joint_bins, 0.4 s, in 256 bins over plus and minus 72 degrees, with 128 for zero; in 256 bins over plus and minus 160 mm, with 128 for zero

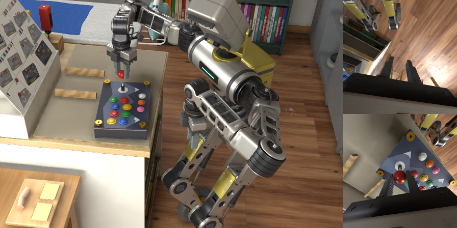R joints 93 72 -71 129 -76 105 -145, 317 -273 1006, 1 0 -100, -40 92 0, 33. L joints 103 56 -77 136 -68 101 -113, 279 179 1017, 0 0 -100, 29 96 0, 34. Torso joints 365. Base. Camera 919 1088 2071, -40 -65 -65, -87 49 4

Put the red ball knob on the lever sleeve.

121 130 125 131 121 122 127 49 128 128 128 128 128 128 128 79 128 128 128 128
